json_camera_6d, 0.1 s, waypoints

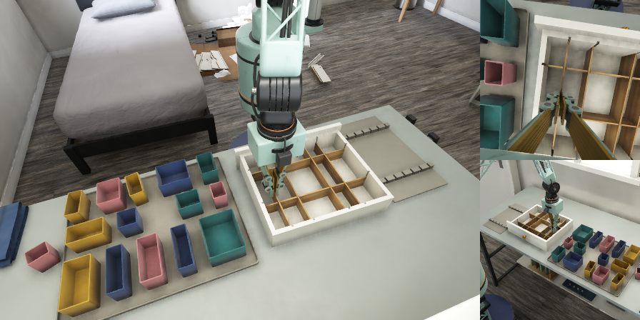R 96 84 799, 6 66 75, 95 -26 16, 3. Camera 713, -5 -66 -75
{"arm": {"position": [0.096, 0.084, 0.799], "rotation": [-0.296, -0.705, 0.644, 0.954, -0.257, 0.156], "gripper": 0.003}}

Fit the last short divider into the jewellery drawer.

{"arm": {"position": [0.097, 0.087, 0.803], "rotation": [-0.298, -0.704, 0.645, 0.953, -0.258, 0.158], "gripper": 0.010}}
